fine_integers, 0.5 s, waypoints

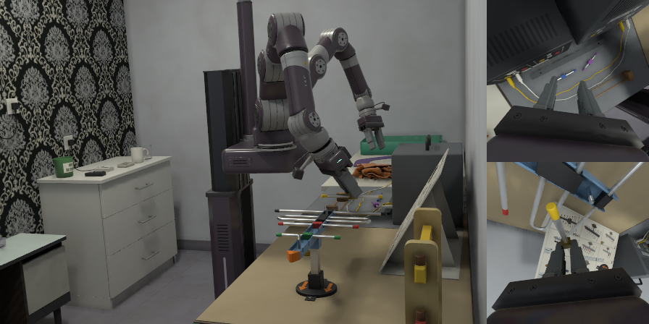R 314 -435 215, 49 27 -83, -56 83 -6, 15. L 340 422 211, 25 -34 -91, -67 -73 9, 40. Base. Camera 437 -1891 535, -27 95 -16, 96 26 -6
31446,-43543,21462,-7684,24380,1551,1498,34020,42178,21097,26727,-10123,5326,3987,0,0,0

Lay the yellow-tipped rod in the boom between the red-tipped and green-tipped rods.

24619,-55916,20695,-481,24397,-397,0,34013,42161,21108,26738,-10126,5314,3987,2,1,0
